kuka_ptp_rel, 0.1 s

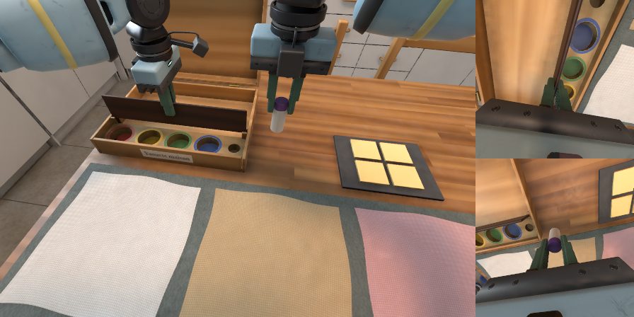R joints 141 20 -90 83 103 -97 73, 561 -76 164, 0 0 -100, -16 -99 0, 24. L joints 135 22 -95 67 98 -92 -55, 644 152 93, 0 0 -100, -99 17 0, 5. Torso joints 257. Base. Head 0 50. Camera 236 0 402, 64 0 -77, 0 -100 0

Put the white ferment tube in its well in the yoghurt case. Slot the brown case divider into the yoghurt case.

R: GRIP(0.3)
L: PTP_REL {A1 -0.24, A2 0.02, A3 -0.03, A4 0.06, A5 -0.16, A6 0.21, A7 0.03}
L: GRIP(0.0)
